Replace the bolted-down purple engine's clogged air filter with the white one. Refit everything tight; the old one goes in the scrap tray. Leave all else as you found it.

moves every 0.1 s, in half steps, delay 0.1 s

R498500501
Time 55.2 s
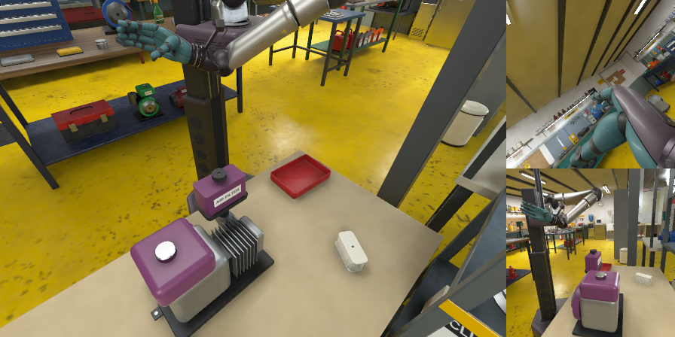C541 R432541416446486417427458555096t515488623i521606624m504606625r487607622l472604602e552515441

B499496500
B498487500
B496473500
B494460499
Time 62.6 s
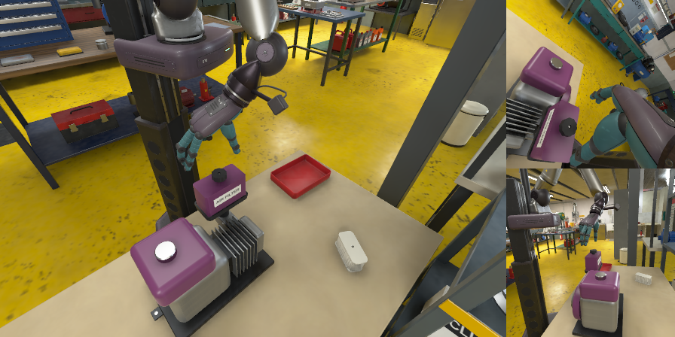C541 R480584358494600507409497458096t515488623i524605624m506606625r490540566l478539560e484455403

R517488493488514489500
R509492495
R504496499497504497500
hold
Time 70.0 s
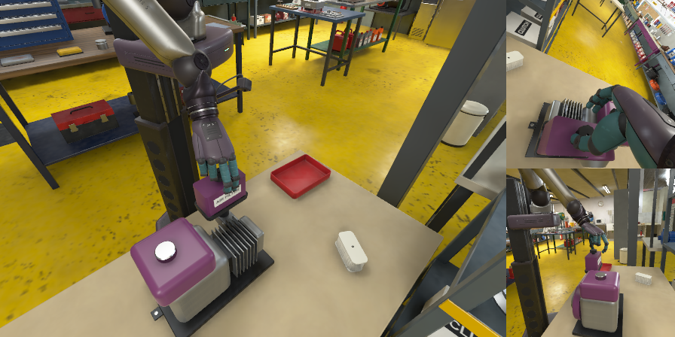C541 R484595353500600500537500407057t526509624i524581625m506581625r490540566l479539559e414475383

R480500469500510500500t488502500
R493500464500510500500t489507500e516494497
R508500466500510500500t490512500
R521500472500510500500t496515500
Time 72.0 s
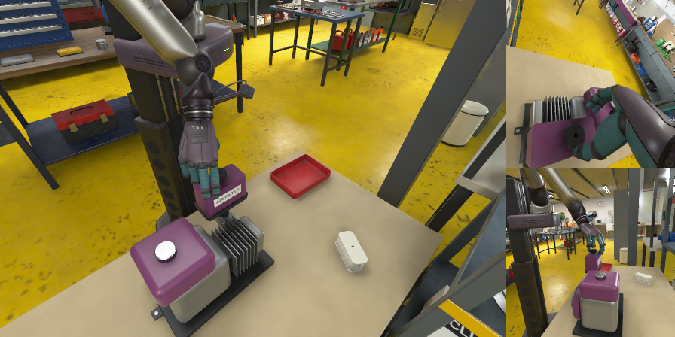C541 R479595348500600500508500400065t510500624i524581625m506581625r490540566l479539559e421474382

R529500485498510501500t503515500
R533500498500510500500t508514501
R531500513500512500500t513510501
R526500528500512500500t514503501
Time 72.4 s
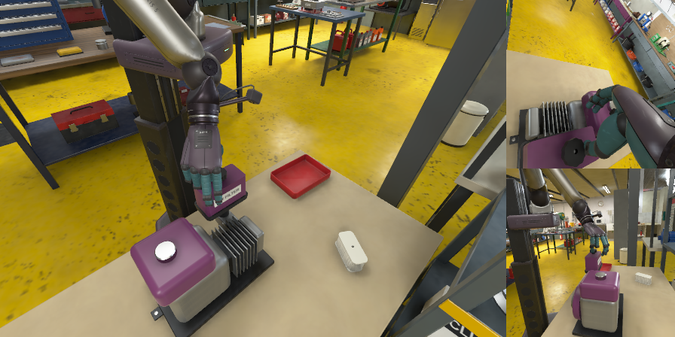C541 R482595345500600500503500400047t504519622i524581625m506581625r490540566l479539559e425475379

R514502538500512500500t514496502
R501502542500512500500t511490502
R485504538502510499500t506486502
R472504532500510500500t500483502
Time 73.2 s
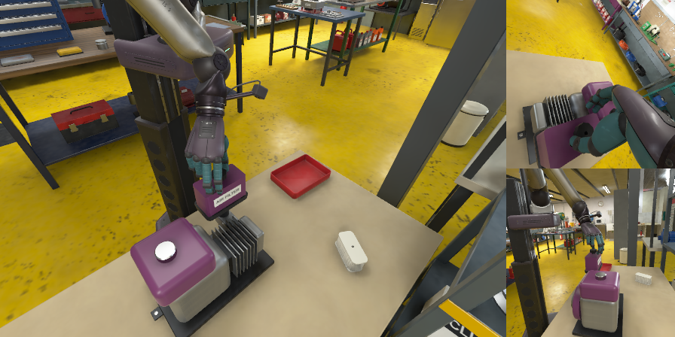C541 R480595352501600500490500400061t525504624i524581625m506581625r490540566l479539559e424475380

R478500471500512500500t489505500
R492500467500512500500t489511500
R506500465498512501500t492515500
R518500471498510501500t499517500
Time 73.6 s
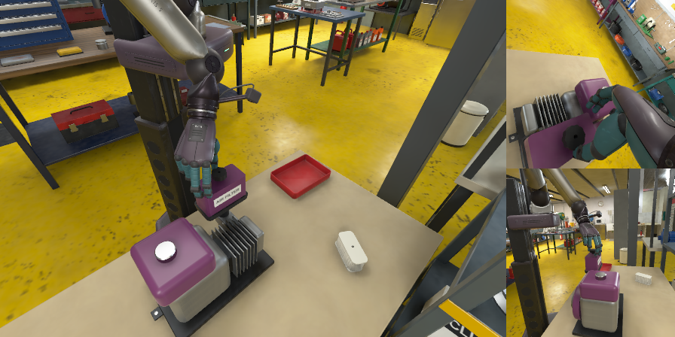C541 R477595348501600500484501401066t508500623i524581625m506581625r490540566l479539559e424475380

R529500485498510501500t506517500
R534500500500510500500t511514501
R535500516500512500500t513507501
R526502528500512500500t513499502
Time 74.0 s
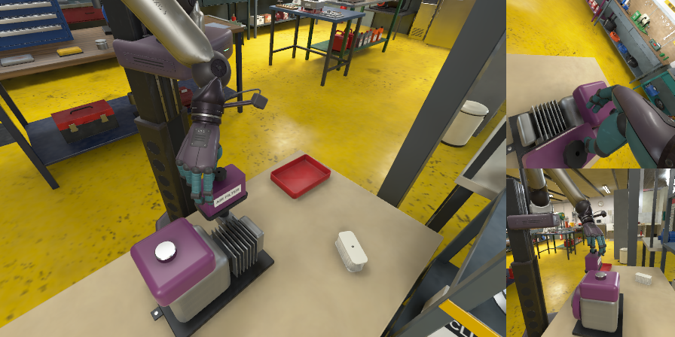C541 R480595345500600500479500402042t507523622i524581625m506581625r490540566l479539559e428476377

R514502538500512500500t511493502
R500504540500510500500t508487502
R485504538503510501500t503484502e497504497
R472504532503510501500t497482501
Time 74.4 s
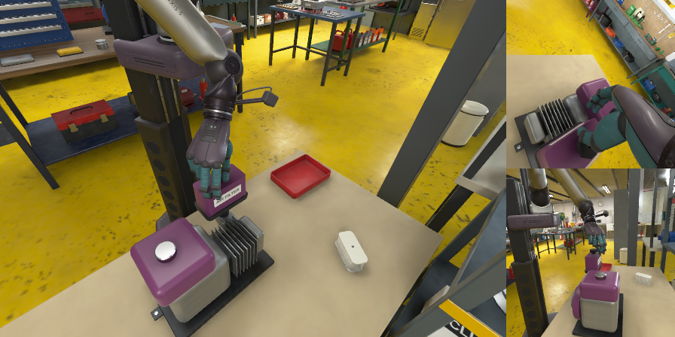C541 R483595350501600499473499404041t524524623i524581625m506581625r490540566l479539559e430476376

R462502520501512502500t494485501
R458502507501510502500t493489500
R462500491500510500500t491497500
R470500478500510500500t491504500
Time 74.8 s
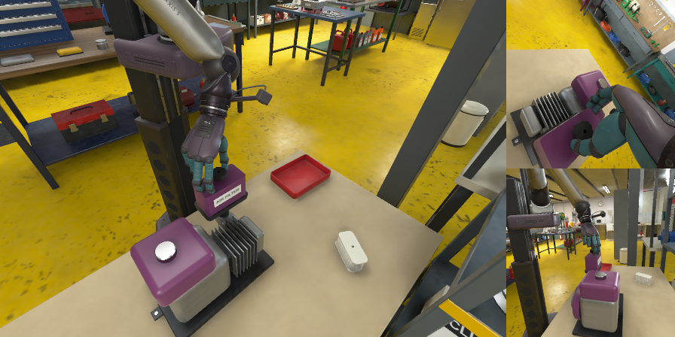C541 R478595353500600500467500406064t521502624i524581625m506581625r490540566l479539559e427476378

R482500470500510500500t492508500
R496500468500512500500t497511500
R510500472498512501500t502511500
R521500479498510501500t506510501
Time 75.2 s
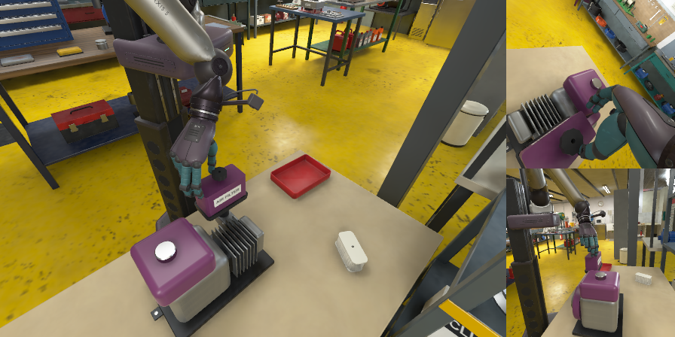C541 R474595348501600500461501408058t507508623i524581625m506581625r490540566l479539559e427476378

R519500488t509507501
R514500498501504502500t510502501
Rt509497501
Rt506495501
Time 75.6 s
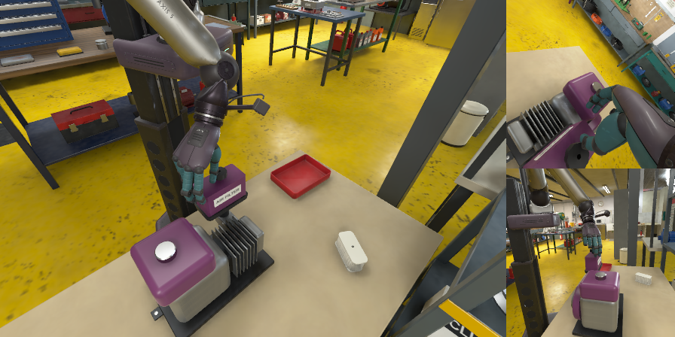C541 R477595345500600500458500409046t514520624i524581625m506581625r490540566l479539559e429476377

Rt504493501
Rt502491500
Rt500491500
Rt498490500
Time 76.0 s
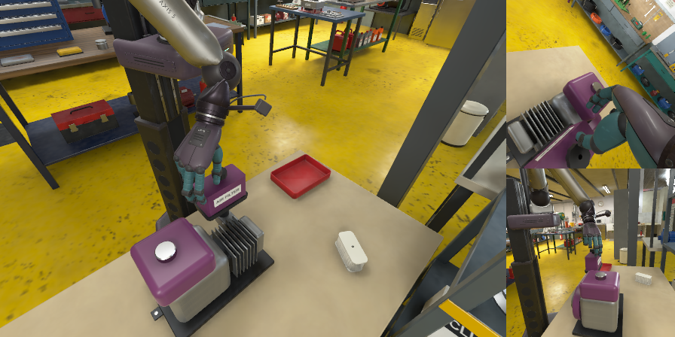C541 R477595345500600500458500409047t520519624i524581625m506581625r490540566l479539559e429476377

Rt497489500
R500502500t496488500
R498500486t495488500
R509500482t495488500e501508496
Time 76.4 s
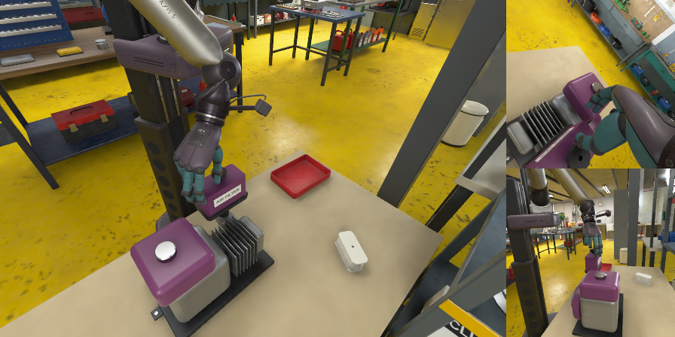C541 R477595344500600500458500409051t518515624i524581625m506581625r490540566l479539559e429477377

R537498492t496491500e521514487
R557498520
R554498552t498498500
R526498574t501505500
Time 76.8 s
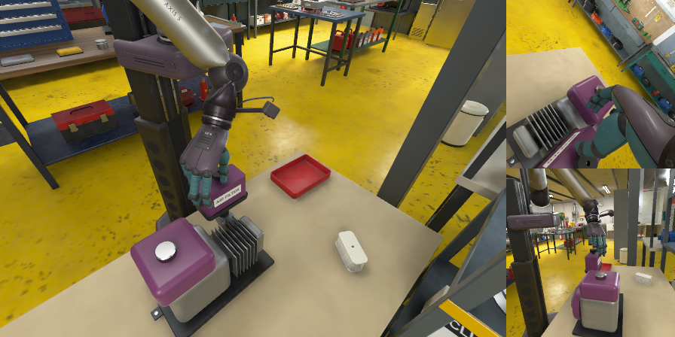C541 R483595344500600500458500409061t514505624i524581625m506581625r490540566l479539559e434478374

R489498579t501507500e501494502
R468498565t501507500e485492507
R473498540t501504500
hold
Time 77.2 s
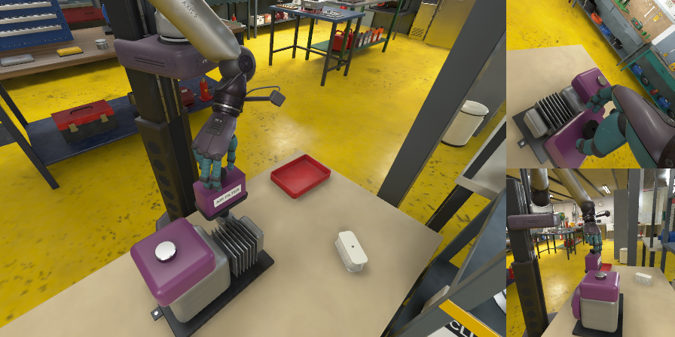C541 R482595356500600500458500409054t515511624i524581625m506581625r490540566l479539559e434477375

hold
hold
hold
hold
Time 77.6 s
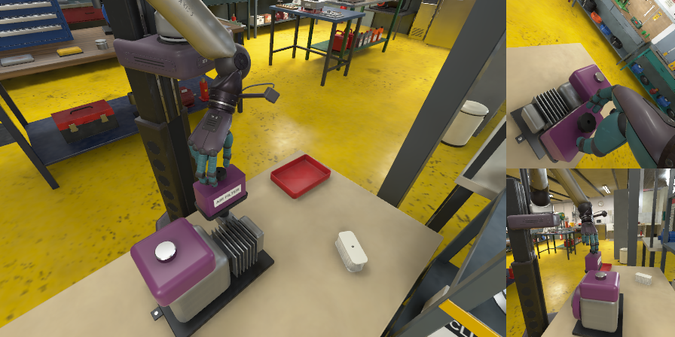C541 R482595357500600500458500409053t515512624i524581625m506581625r490540566l479539559e434477375

Rt500505500i500495500m500495500
hold
Ri500495500m500495500
Rt500504500i500495500m500495500
Rt500504500i500495500m500495500
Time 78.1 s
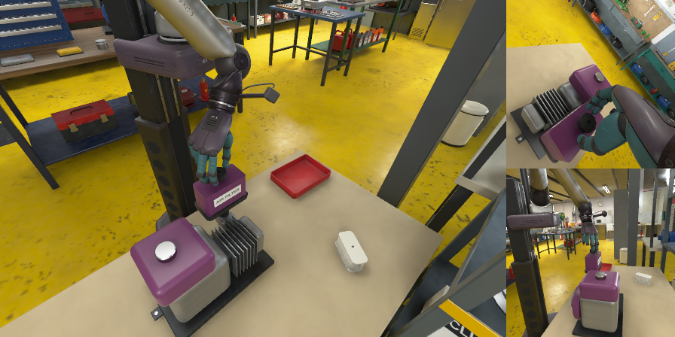C541 R482595357500600500458500409044t515517624i524576625m506576625r490540566l479539559e434477375

Rt500504500i500495500m500495500
Rt500504500i500495500m500495500
Rt500504500i500495500m500495500
Rt500504500i500495500m500495500
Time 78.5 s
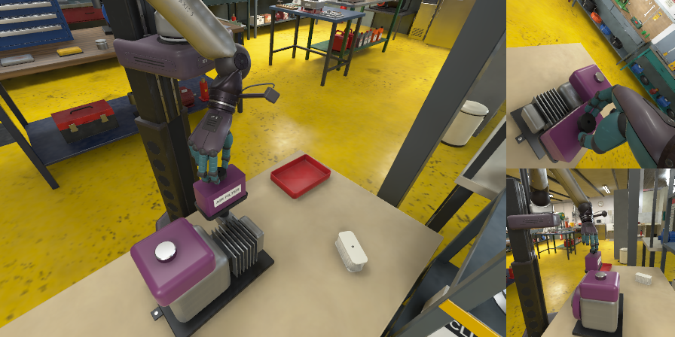C541 R482595357500600500458500409033t515522624i524570625m506569625r490540566l479539559e434477375

Rt500504500i500495500m500495500
Rt500501500i500499500m500499500
Rt500508498i499497499m500496498r500500499
Rt501516496i499493498m500493497r500500497l500500497
Rt502522494i498490497m500489496
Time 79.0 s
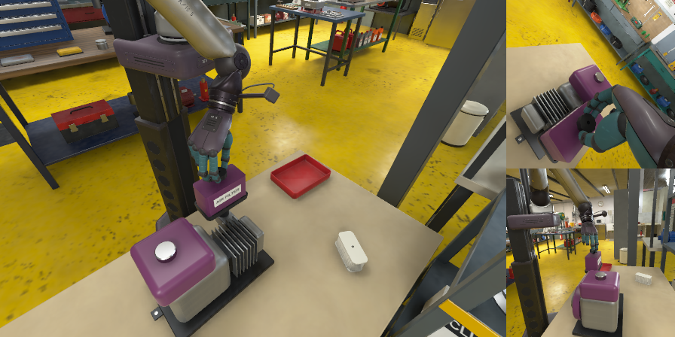C541 R482595357500600500458500409028t515524624i524567625m506567626r490540565l479539559e434477375

Ri499490497r500500497l501500497
Rt502521494i498488497m499489496r500500497l501501498
R499500503499494498500l501501498
R499500503500478500500r500500497l500500498
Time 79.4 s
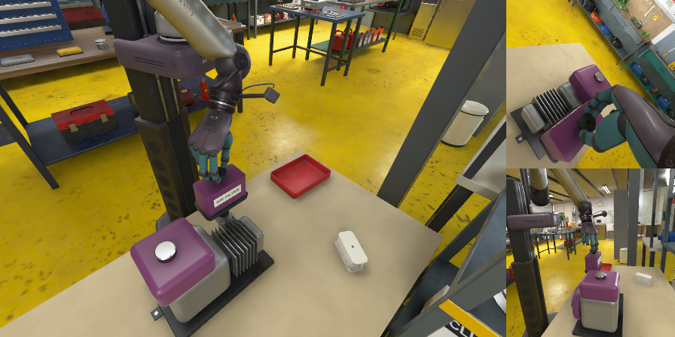C541 R482595357500600500458500409026t515525624i524566625m506566625r490540562l479540556e433477375

R499500503500460500500l500500498
R499498503500444500500r500501497l500500498
R499498503500434500500
R499498503500426500500r500501498l500501498
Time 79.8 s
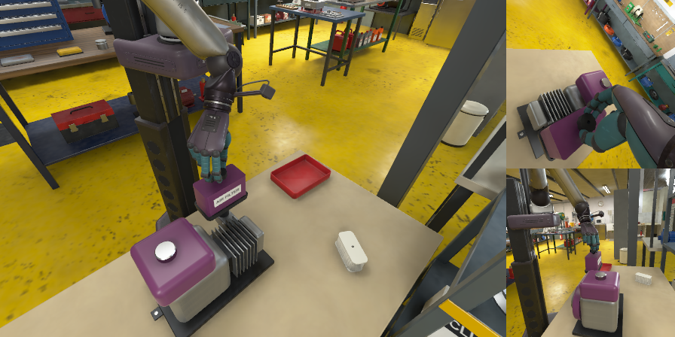C541 R482595357500600500482500402026t515525624i523566625m505566625r490541559l479540553e429474379

R499500503500422500500
R499500503501420497500r500501498
R499500503501422497500
R499500503502424499500e433502532
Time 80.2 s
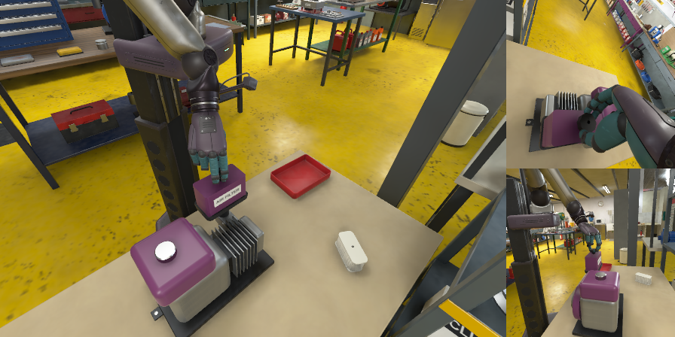C541 R482595357500600500529500404026t515525624i523566625m505566625r490542557l478541552e419470384

R499500503500430500500
R499498503499438498500e438518524
R499494503499454498500e454512519
R498484501
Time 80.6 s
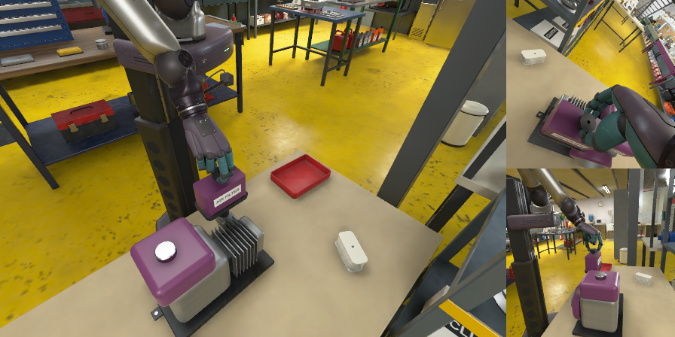C541 R482595357499600500565501424026t515525624i523566626m505566625r490542556l478541551e410472389

R501470502
R508454504
R528454508500502500500
R564468517500506500500
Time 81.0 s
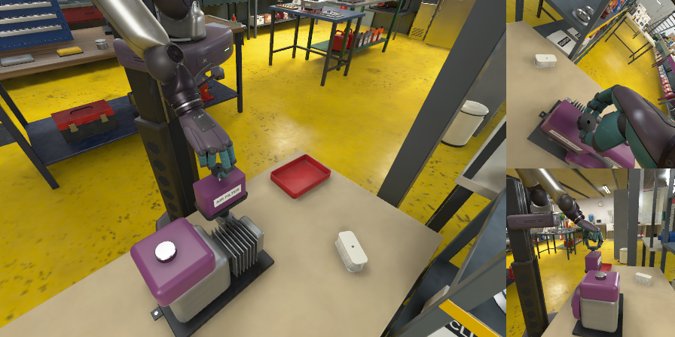C541 R482589358500600500570500429026t515525624i523566626m505566625r490542556l478541551e412466393

R600492525500508500500
R619514529500510500500
R624530532500510500500
R622542533500512500500
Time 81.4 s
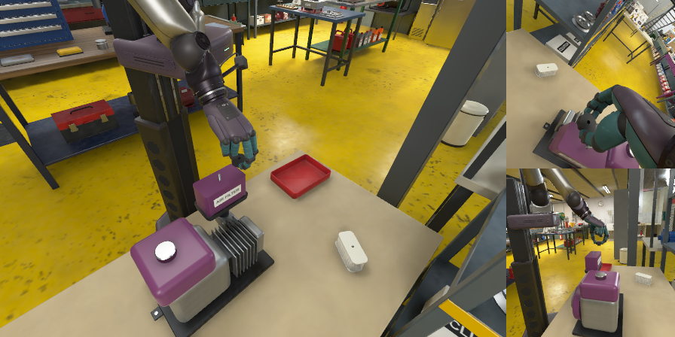C541 R499588362500600500567500426026t515525624i523566626m505566625r490542556l478541551e426469383

R622548533500514500500t501521494r499501499l500501499
R617556532500516500500e619582431
R615560531498518501500
R610566530498518501500
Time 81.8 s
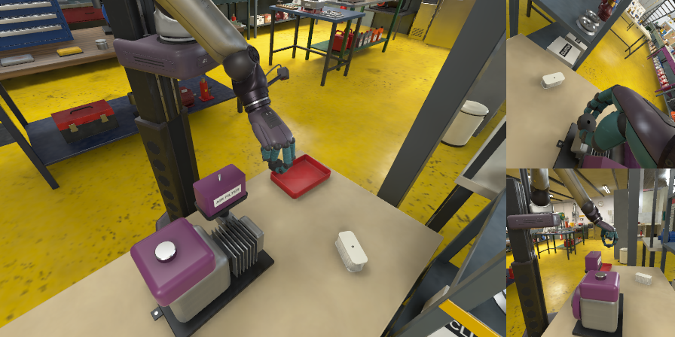C541 R520597367500600501560501420026t515525624i523566626m505566625r490543555l478542551e446483370

R608570531498518501500
R604576530500518500500
R599582527499518498500
R595588527497518499500
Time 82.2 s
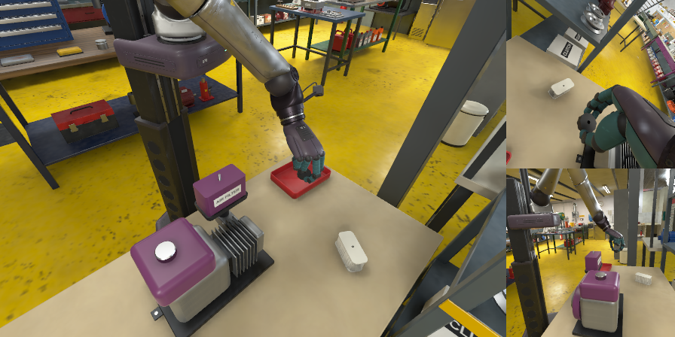C541 R540610372499600501551501414026t514525624i523566626m505566625r490543555l478542551e468500366

R588594525497518499500
R581600524498516501500
R572606521500514500500
R562612518499512498500e572612534
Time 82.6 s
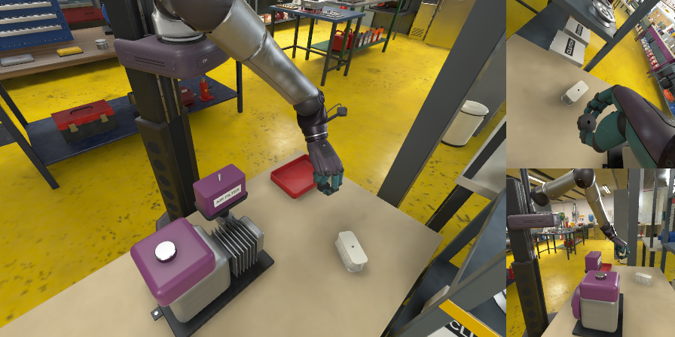C541 R556628376499600500541501409026t514525624i523566626m505566625r490543555l478542550e487518369

R550614513499510498500e558610536
R535612510497510499500e546604538
R521600506
R509578503499506498500
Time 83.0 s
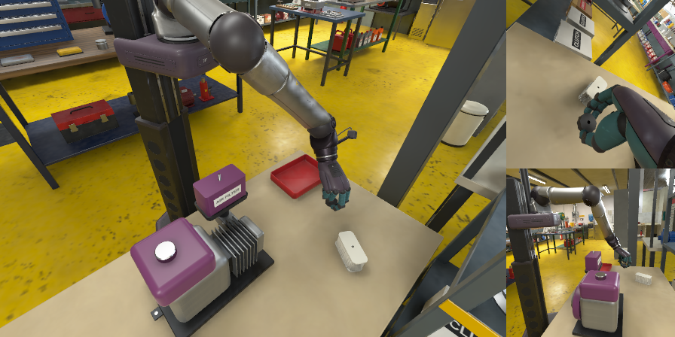C541 R565648378499600500535500406026t514525624i523566626m505566625r490543555l478542550e496537376

R503552501
R500526500
R498510501500500500500
hold
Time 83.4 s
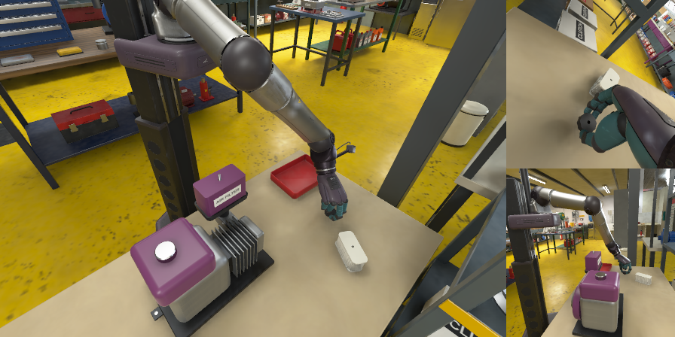C541 R566657378500600500533500406026t514525624i523566626m505566625r490543555l478542550e497542378

hold
hold
R498508501499500496500
R498518501498500494500
R498524501
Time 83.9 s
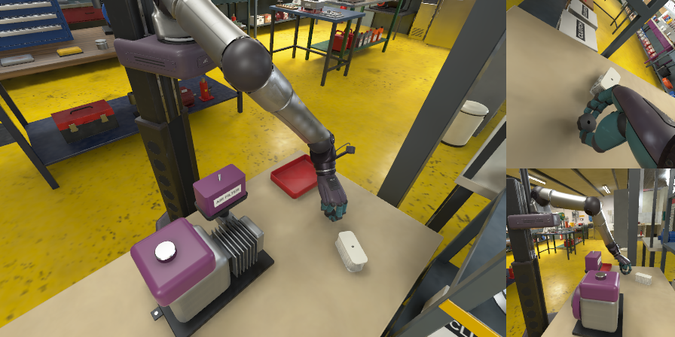C541 R565658378500600500534500406026t514525624i523566626m505566625r490543555l478542550e497543379

R497518499
R498510501
R498504501
hold
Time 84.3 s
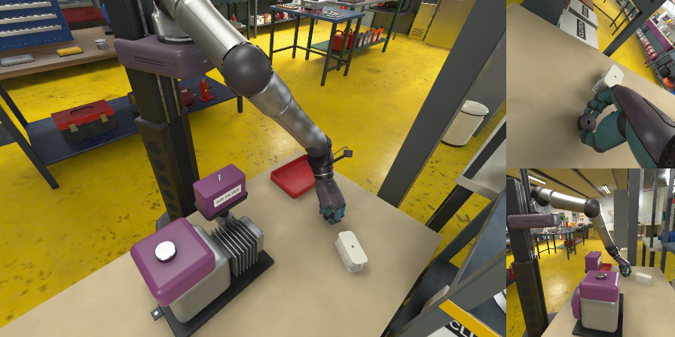C541 R565661378502600499533499406026t514525624i523566626m505566625r490543555l478542550e497545379

hold
Rt501511497i499494498m500495498
Rt500500501i500499500m500499500
Rt500498500i500502500m500502500
Rt500496500i500504500m500504500
Rt500491500i500512500m500512500r500499502l500499501
Rt501478499i500523499m500525499r500498506l501498505
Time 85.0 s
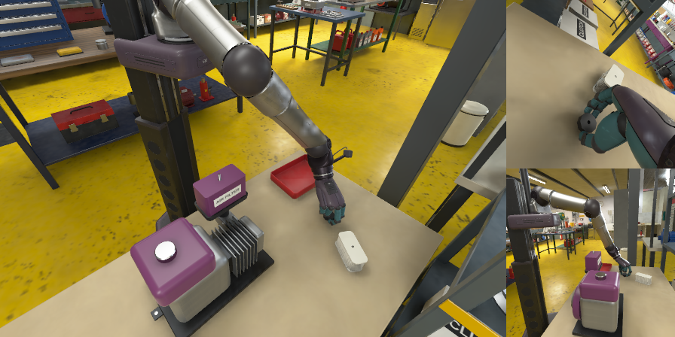C541 R565661378502600499534499406035t514520624i523571626m505571625r490542556l478542551e497545379

Rt501472500i500527500m500531500r500499505l500498504
Rt501479500m501522500r501498505l501498506
Ri500512500r500499505
Rl501499504
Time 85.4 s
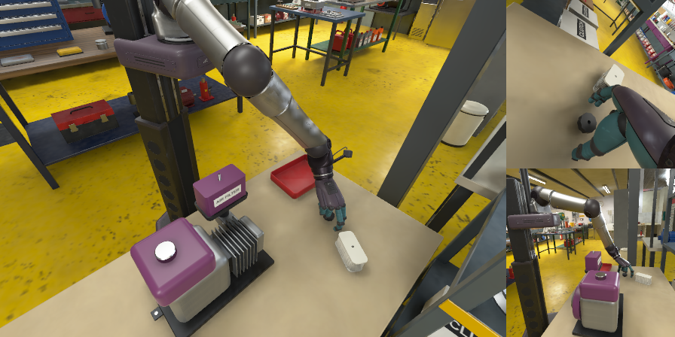C541 R565661378502600499534499406090t515494625i523598626m506600626r490540562l478539557e497545379

Rr500501503
Rr500500502
R498488501r500500501
R498472501
R494450500501500502500
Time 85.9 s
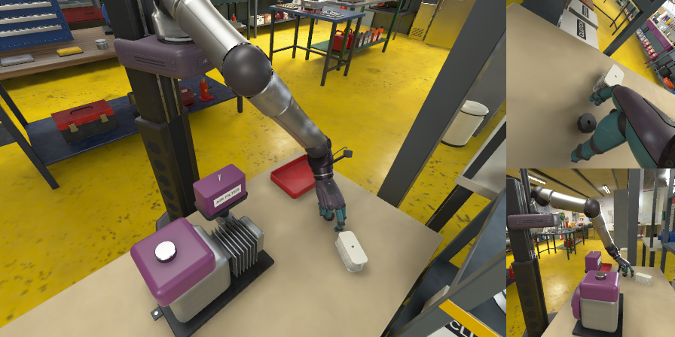C541 R565660378502600499534499406092t515493625i524601626m506600626r490540566l479539559e497544379

R485430499497498505500e486448477
R469412495495496510500e483428472
R449402493492494515500e476416470
R434398492490492520500e475410474
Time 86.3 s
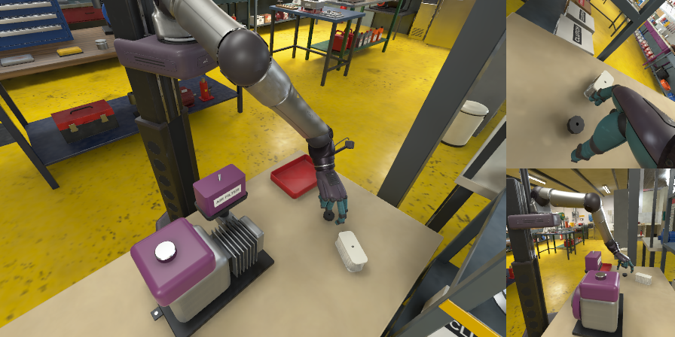C541 R562648377498600497535498406092t515493625i524601626m506600626r490540566l479539559e494532374

R425398490488492523500
R421402489485490526500
R419406490484488530500
R417410489481488533500e483410499
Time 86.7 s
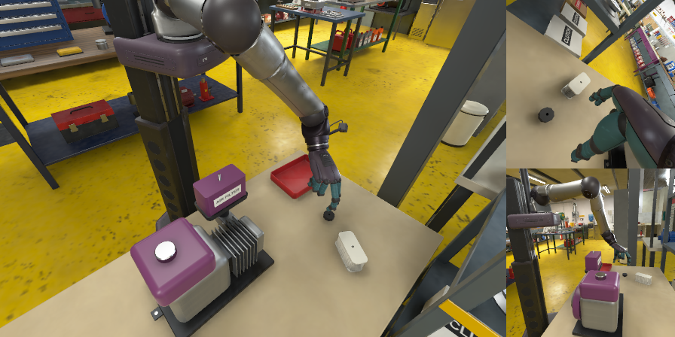C541 R549630375485598489541496409092t515493625i524601626m506600626r490540566l479539559e490515371

R415410489480488536500e485414505
R414414487481486538500
R414416487479486538500
R412418486479486538500
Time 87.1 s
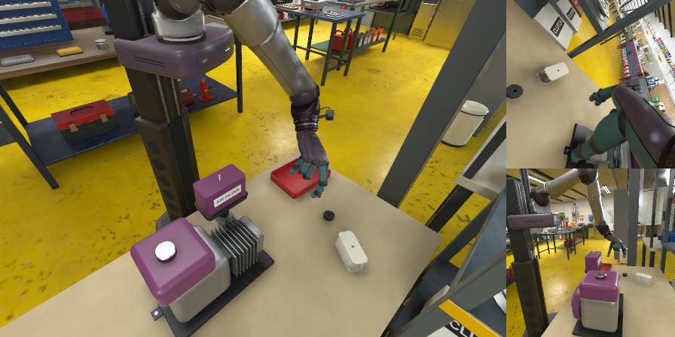C541 R533614372467591476549494413092t515493625i524601626m506600626r490540566l479539559e487500373

R408420487479486538500e485426518
R405422484480488536500
R402428483482488535500
R399432480483488531500
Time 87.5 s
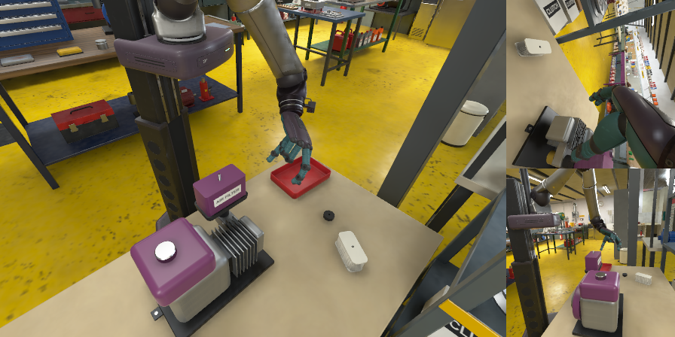C541 R517600369451578461557495418092t515493625i524601626m506600626r490540566l479539559e484487376

R395438479484490528500e463440516
R391452474487492525500e457454510
R390474470488492523500e460472500
R402502470491494518500e472500490
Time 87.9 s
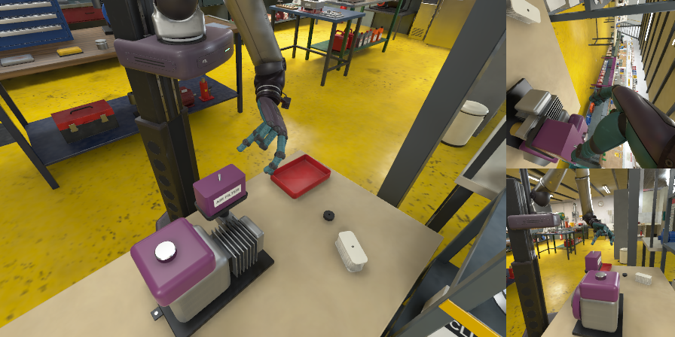C541 R498589365442565451563498422092t515493625i524601626m506600626r490540566l479539559e477478378

R429532474492496513500e493532479
R459540484e505542477
R481526492497498505500e506530486
hold
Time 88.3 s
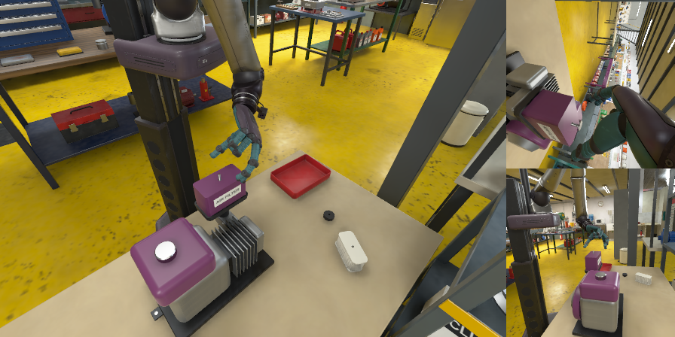C541 R486594360438558447565500424092t515493625i524601626m506600626r490540566l479539559e476483375

hold
R499500503
hold
R497510499t500504501i500498501m500498500
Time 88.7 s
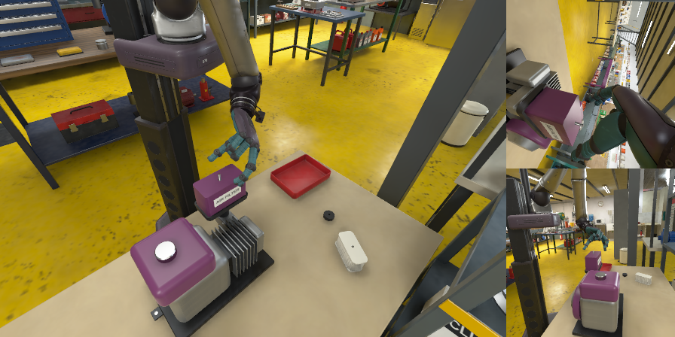C541 R486594360438558447565500424092t515493625i524601626m506600626r490540566l479539559e476483374

R491526497499502498500t500518503i500491502m500492500r500501498l500501499
R486540494t500507501i500496501m500497500r500501500l500501500
R482546491t500521501i499490501m500490500r500501498l500501498
R486542490t500491497i500504498m500503499r500500501l500500501
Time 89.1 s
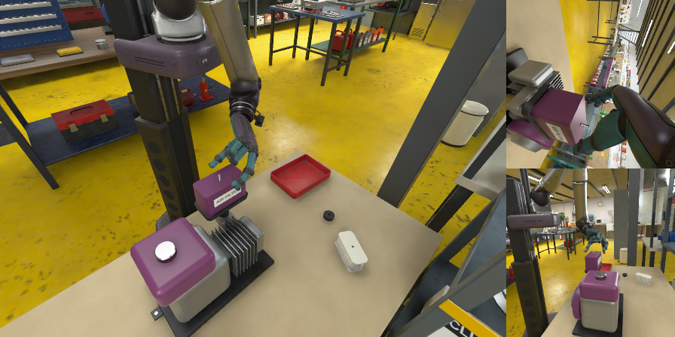C541 R484599359438558447565500424075t515505627i523595627m506595626r490541565l478539559e477489372

R487534494t500501500i500500499m500497500r500499500l501500500
R492522496t500484497i501506498m500506500r500500502l500500501
Rt500491498r500500501
Rt500493499l500500501
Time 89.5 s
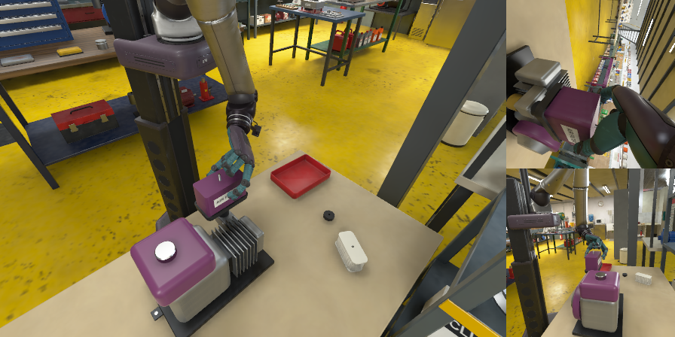C541 R483605357438558447565500424080t515500625i524596626m506595626r490540565l479539559e478493370

R498500501t500498500
hold
hold
Rt500504500i500494500m500496500
hold
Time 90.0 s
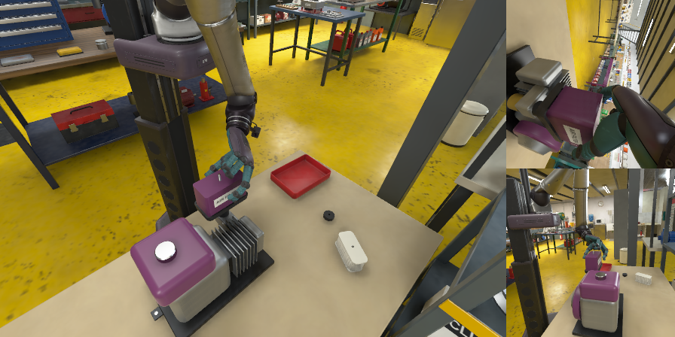C541 R482605357438558447565500424087t515496625i524597625m506597626r490540566l478539560e478494370

Rt500504500i500494500m500496500
Rt500503500i500494500m500495500
Rt500504500i500494500m500495500
Ri500494500m500495500
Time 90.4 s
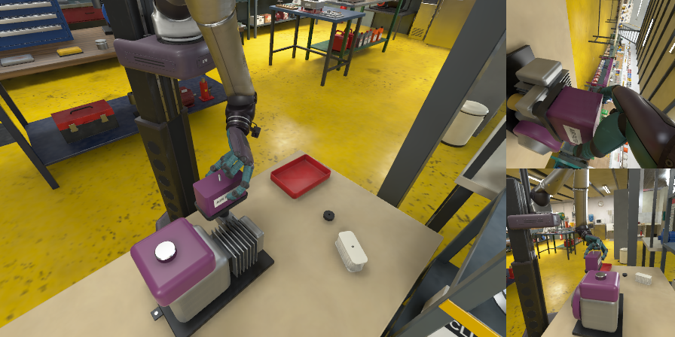C541 R482605357438558447565500424075t515501625i524589625m506592626r490540566l478539560e478494370

Rt500503500i500494500m500495500
Rt500503500i500494500m500495500
Rt500503500i500495500m500495500
Rt500503500i500495500m500495500
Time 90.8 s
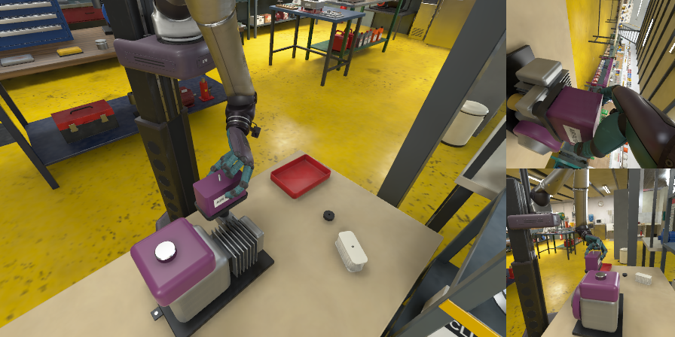C541 R482605357438558447565500424064t515505625i524582625m506585626r490540566l478539560e478494370

Rt500503500i500495500m500495500
Rt500504500i500495500m500495500
Ri500501500m500495500
Rt500499500i500501500m500494500
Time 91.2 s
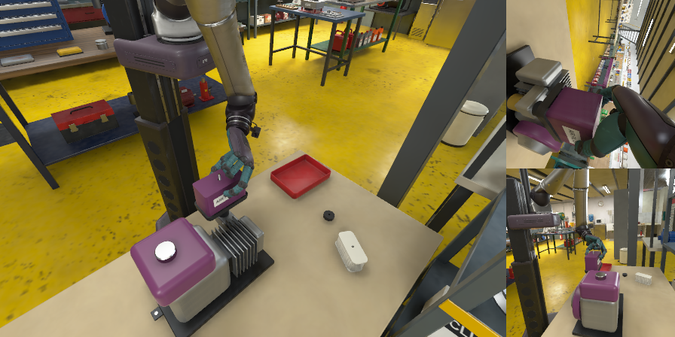C541 R483605357438558447565500424057t515507625i524579625m506580626r490540566l478539560e478494370

Rt500503500i500498500m500498499
Rt500512499i499493499m500495498r500500498l500500498
Rt501521498i499489499m500492497r500500497l501500497
Rt501523497i499489498m500490497
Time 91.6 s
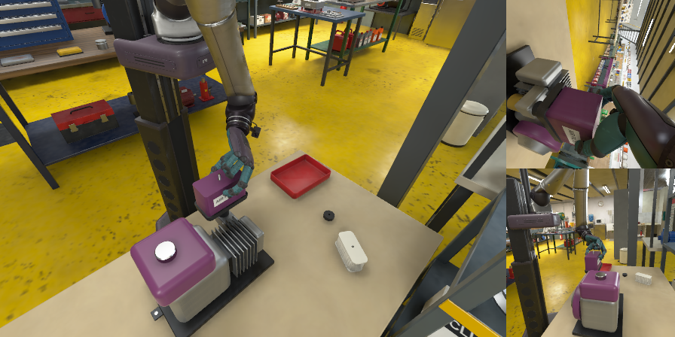C541 R482605357438558447565500424055t515508625i524578625m506578625r490540565l478539559e478494370

Rt501523497i499487498m500488497r500500497l501501497
Rr500500497
R499492503l500500498
R499482503r500500497l500500498
